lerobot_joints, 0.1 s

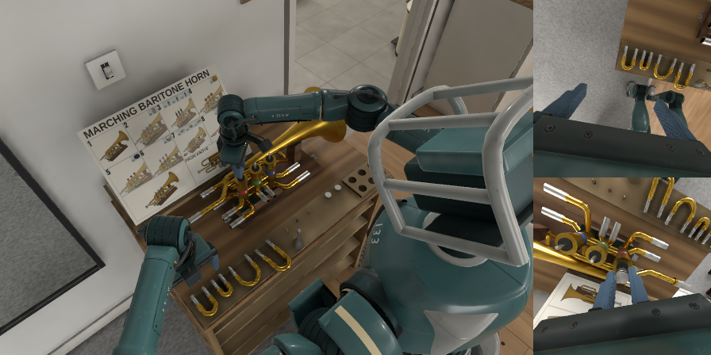R joints 94 -6 -94 48 -84 90 17, 547 51 211, -1 0 -100, -60 80 0, 21. L joints 130 77 -123 125 -80 90 -135, 349 328 247, 1 0 -100, 0 -100 0, 110. Torso joints 355. Base. Camera -20 396 1037, 48 -37 -80, -64 -77 -3
{"right_j1.pos": 93.7, "right_j2.pos": -5.7, "right_j3.pos": -93.7, "right_j4.pos": 48.4, "right_j5.pos": -84.2, "right_j6.pos": 89.9, "right_j7.pos": 16.9, "right_grip.pos": 20, "left_j1.pos": 130.2, "left_j2.pos": 77.3, "left_j3.pos": -123.1, "left_j4.pos": 124.8, "left_j5.pos": -79.8, "left_j6.pos": 90.0, "left_j7.pos": -135.0, "left_grip.pos": 100, "t1.pos": 355.5, "forward.pos": 0.0, "left.pos": 0.0, "turn_left.pos": 0.0}

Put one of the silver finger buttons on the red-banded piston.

{"right_j1.pos": 93.9, "right_j2.pos": -5.9, "right_j3.pos": -94.4, "right_j4.pos": 48.1, "right_j5.pos": -83.6, "right_j6.pos": 89.8, "right_j7.pos": 46.8, "right_grip.pos": 15, "left_j1.pos": 130.2, "left_j2.pos": 77.3, "left_j3.pos": -123.1, "left_j4.pos": 124.8, "left_j5.pos": -79.8, "left_j6.pos": 90.1, "left_j7.pos": -135.0, "left_grip.pos": 100, "t1.pos": 355.5, "forward.pos": -0.1, "left.pos": 0.1, "turn_left.pos": 0.0}
